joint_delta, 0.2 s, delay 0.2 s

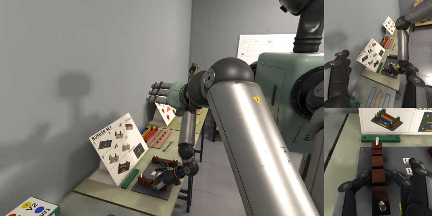R joints 67 20 -131 93 -29 -74 -112, 535 -165 877, 75 -21 -63, -18 -98 11, 21, tips 0 -20 144, 23 78 145, 0 19 146, -23 86 142. L joints 42 52 -14 144 -65 0 162, 434 48 1381, 37 -85 -37, -88 -21 -42, 126, tips 0 76 145, 23 -74 147, 0 -74 147, -23 -74 147. Torso joints 933. Base. Camera 378 631 1548, 15 -94 -31, -99 -16 1

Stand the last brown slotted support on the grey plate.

R498496496493503503501488t500499500i500501500m500500500r500500500 L499500501500500500499500 B500500500
